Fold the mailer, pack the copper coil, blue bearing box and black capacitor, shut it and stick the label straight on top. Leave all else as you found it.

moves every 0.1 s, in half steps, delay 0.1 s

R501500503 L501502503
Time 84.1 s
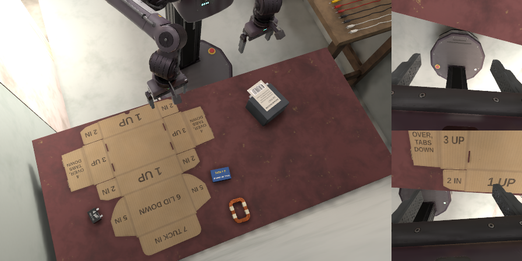C570 R486746367500600500413500451110e435669423 L565750427500600500413500451110e591653500

R501498503 L501500503
R501494503e504490498 L501494503e498492499
R501486503e504482498 L501484503e499484497
R501478503e504474498 L501478503e499476497
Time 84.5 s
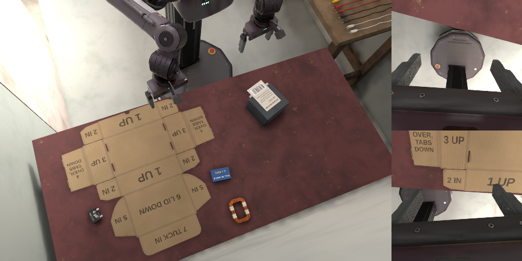C570 R486744367500600500413500451110e435668423 L565749427500600500413500451110e591652500

R501470503e504468498 L501472503e499470497
R501462503e504462498 L501464503e498462499
R502456504e506456499 L501458503e498458499
R501452506e506454502 L501452503e499458502
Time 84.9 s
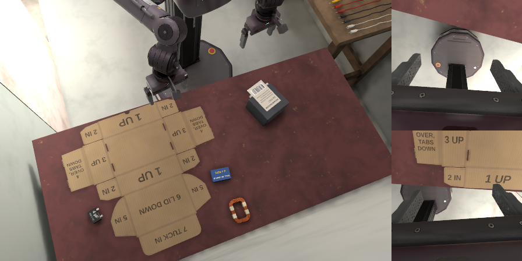C570 R486737367500600500413500451110e435661423 L565741427500600500413500451110e591645500

R499454504e506456502 L501454503e499460502
R501458503e506458499 L501458503e497460501
R501462503e507458497 L501462503e498460499
R501462503e504458498 L501464503e498460499
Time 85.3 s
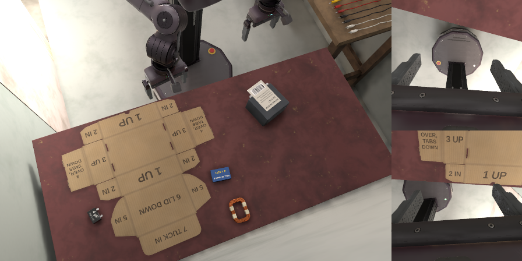C570 R486726367500600500413500451110e435652423 L565731427500600500413500451110e591636501

R501464503e504460498 L502466504e499460497
R501462503e504460498 L502462504e499460497
R501460503e506458499 L501460503e498460499
R501460503e506458499 L501462503e498460499
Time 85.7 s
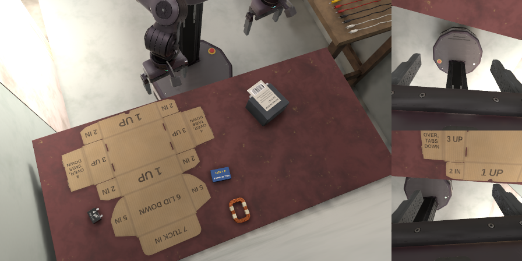C570 R486717367500600500413500451110e435643423 L565722427500600500413500451110e591627501

R499464504e504460498 L501464503e499460497
R501460503e504458498 L501462503e499460497
R502460504e504458498 L501462503e499460497
R502462504e504458498 L499462504e499460497
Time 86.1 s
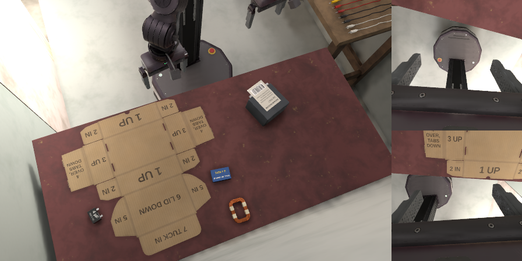C570 R486708367500600500413500451110e435634423 L565713427500600500413500451110e591618501

R501460503e504458498 L501460506e498460499
R501460503e504458498 L502462504e498460499
R499462504e504458498 L501464503e498460496
R499462504e504458498 L501462503e498460496
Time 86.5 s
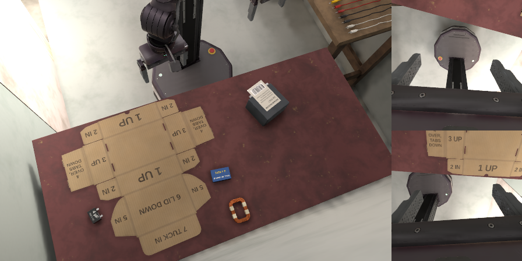C570 R486699367500600500413500451110e435625423 L565704427500600500413500451110e591609501

R501462503e504458498 L501462503e499460497
R502460504e506458499 L501460503e498460499
R502462504e504460498 L501462503e499460497
R502462504e504458498 L502462504e499460497
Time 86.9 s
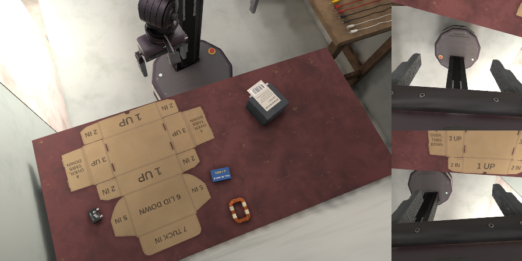C570 R486691367500600500413500451110e435616424 L565695427500600500413500451110e591600501

R499462504e504458498 L502462504e499460497
R499458504e506458499 L501460503e498460499
R501460503e506458499 L499462504e497460498
R501462503e507458497 L499462504e498460496
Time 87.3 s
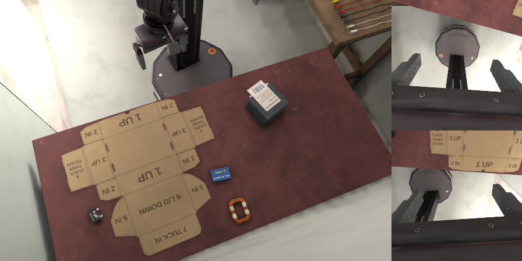C570 R486682367500600500413500451110e435607424 L565686427500600500413500451110e591592501

R502464504e505460496 L501464503e499460497
R502462504e505460496 L501464503e499460497
R499460504e506458499 L502462504e499460497
R499460504e506458499 L502462504e499460497
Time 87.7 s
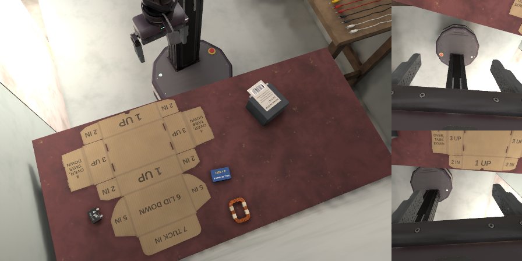C570 R486673367500600500413500451110e435598423 L565677427500600500413500451110e591583501

R502466504e503460495 L501466503e499462494
R502474504e502464494 L499474504e501462491
R501482503e503474495 L501482503e500474493
R501490503e504486498 L501492503e498486496
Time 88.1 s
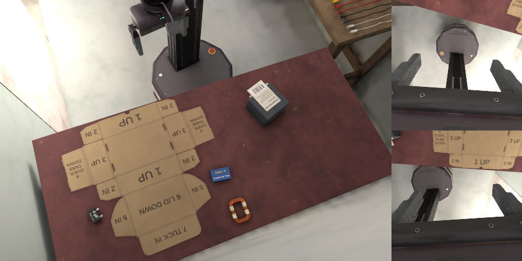C570 R486666367500600500413500451110e435590423 L565670427500600500413500451110e591574500

L502498504
hold
hold
hold
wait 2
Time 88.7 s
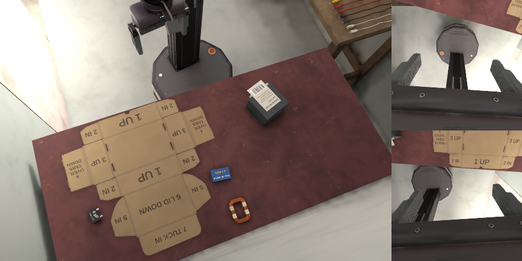C570 R486665367500600500413500451110e434588423 L565670427500600500413500451110e591572500

L501502503
L500506500498498499500
L501512498498494499500
L502516497498492499500
L504520493497490498500
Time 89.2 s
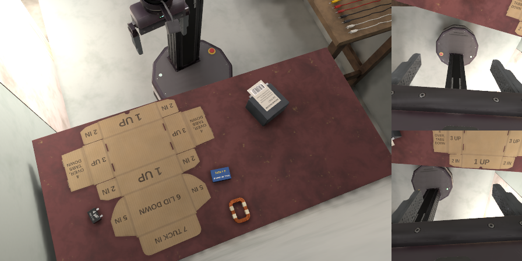C570 R486665367500600500413500451110e435588423 L565671427501600500414500449110e591572499

L504526491497490498500
L505532489496488499500e510512471
L503536488494484498500e514516469
L503540488494482498500e509516465
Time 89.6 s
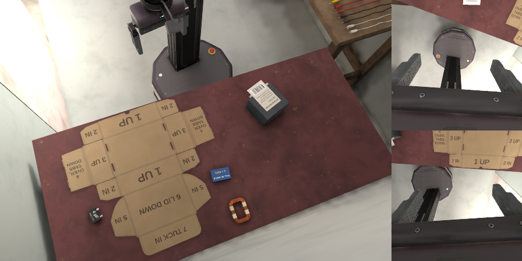C570 R486665367500600500413500451110e435588423 L566676424502600498419500442110e592574494

L505544486493480496500e507518461
L505548486492480494500e508522460
L502554487491478496500e508524457
L500556486489476498500e510528453
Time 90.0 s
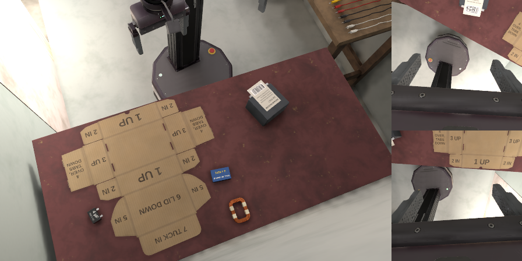C570 R486665367500600500413500451110e435588423 L567686420506600493428499430110e594578486

L499560487489476498500e511532452
L498564489489474498500e509538451
L495566489487474498500e508542450
L493568493486474500500e508546450
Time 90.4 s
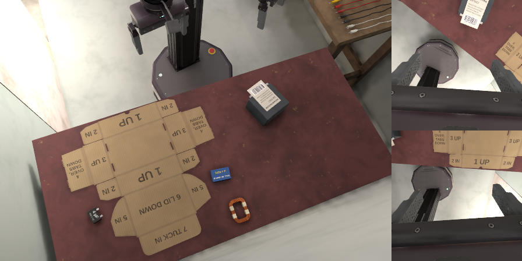C570 R486665367500600500413500451110e434588423 L566699416509599487443495418110e596586475

L488568497486474500500e508550450
L485568497483472500500e506558448
L480570501482472502500e505562450
L472570505481474504500e504568452
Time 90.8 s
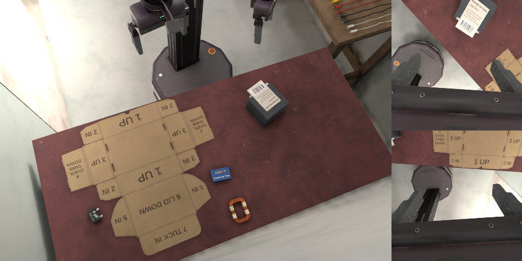C570 R486665367500600500413500451110e434588423 L564714414513597479461485409110e598597464

L467568509481474506500e502574455
L461564512479474510500e499576458
L454560515477470513500e499580463
L452548513477462520500e500578471
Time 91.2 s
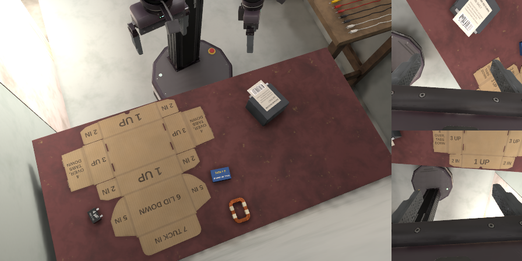C570 R486665367500600500413500451110e434588423 L556729415514593467482470406110e598614453

L460530509479452527500e504562483
L472516503481444531500
L478512500484440535500
L479508498484438535500
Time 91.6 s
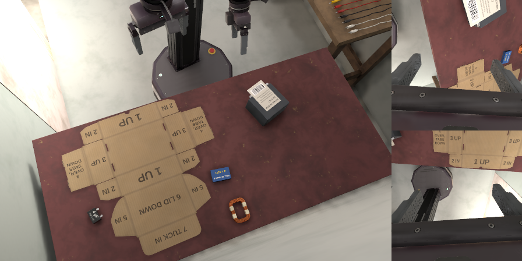C570 R486665367500600500413500451110e434588423 L547737417511590457522456413110e598628449

L481508499485438536500
L481508499486438539500
L481506499486436539500
L482506502486436539500
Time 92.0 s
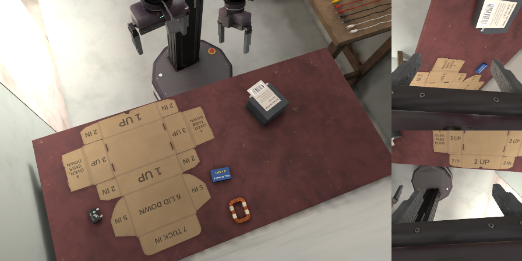C570 R486665367500600500413500451110e434588423 L543738416508587451570461441110e600638448

L484506502486436541500
L486506500485436543500e508538506
L487506501487436544500e504538508
L486506503487436544500e504544508
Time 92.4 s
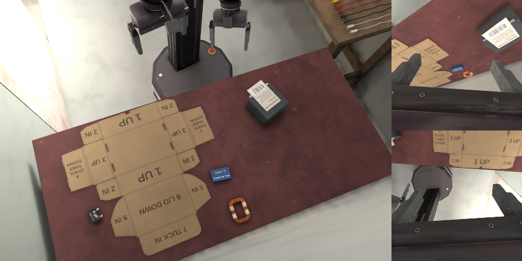C570 R486665367500600500413500451110e434588423 L539739415506584446598484487110e602647449

L492510504490434544500e505546511
L500516507490432547500e512548518
L507524512490430547500e514552522
L510526514493428546500e513554523
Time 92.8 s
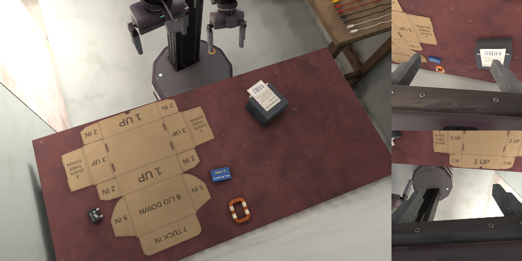C570 R486665367500600500413500451110e434588423 L537742415507581442591519536110e603658452

L513528516493428546500e510554528
L509530518493428546500e512558532
L491526520493426553500e511568541
L468518519494428559500e510576553
